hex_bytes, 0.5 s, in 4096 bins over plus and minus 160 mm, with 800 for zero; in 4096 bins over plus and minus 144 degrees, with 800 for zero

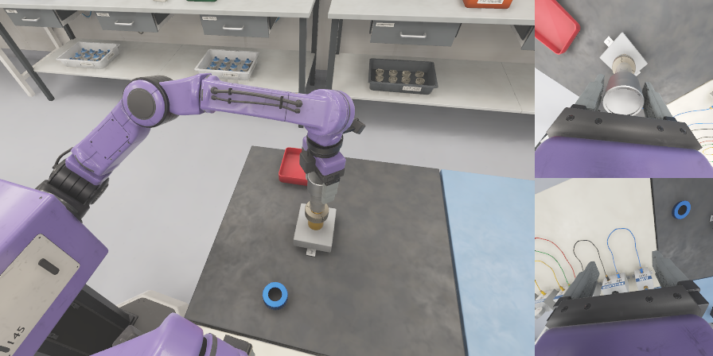R -79 449 23, 0 100 0, 33 0 94, 94. L 81 555 437, -1 100 0, 38 0 -92, 66. Base. Camera 756, -5 76 64, 100 7 0

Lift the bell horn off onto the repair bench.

8008008008008008000008008007FD8048069F54B7800800800
